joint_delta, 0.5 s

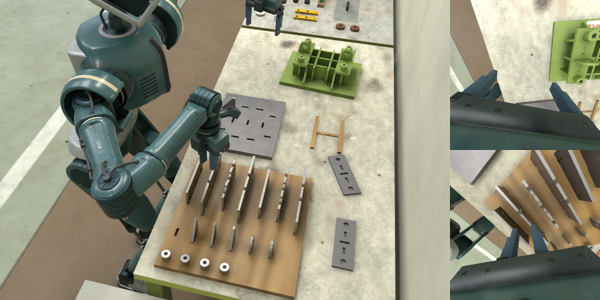R joints 96 59 -82 129 -79 98 9, 340 -206 978, 0 1 -100, 89 -46 0, 26. L joints 0 115 2 108 -66 85 -94, 359 440 1019, -1 1 -100, 93 -36 -1, 110. Torso joints 343. Base. Camera 589 -1012 1875, -17 68 -71, 97 25 0

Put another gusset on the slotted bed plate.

R462692526460471524060500 L499500500500500500500500 B500500500
